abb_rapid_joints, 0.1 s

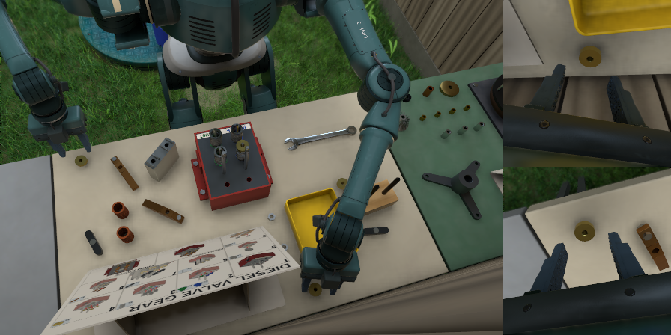R joints 82 128 -109 143 -111 63 -161, 186 -422 59, 16 0 -99, 1 100 0, 52. L joints 82 8 -97 47 -98 60 -159, 665 59 53, 32 -12 -94, 34 94 0, 53. Torso joints 393. Base. Camera 711 -156 881, -40 16 -90, 28 96 5
T_ROB_R: MoveAbsJ [82.5,127.7,-108.8,142.8,-110.7,62.6,-160.7], vmax, fine, tool0;
T_ROB_R: g_MoveTo 51.6;
T_ROB_L: MoveAbsJ [82.2,8.3,-96.5,46.8,-97.5,60.3,-158.7], vmax, fine, tool0;
T_ROB_L: g_MoveTo 52.5;
Set_torso [393.5];
Set_base [0.0,0.0,0.0];

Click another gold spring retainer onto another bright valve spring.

T_ROB_R: MoveAbsJ [82.4,127.8,-108.8,142.8,-110.7,62.6,-160.8], vmax, fine, tool0;
T_ROB_L: MoveAbsJ [79.6,7.0,-96.9,43.6,-98.0,57.6,-160.2], vmax, fine, tool0;
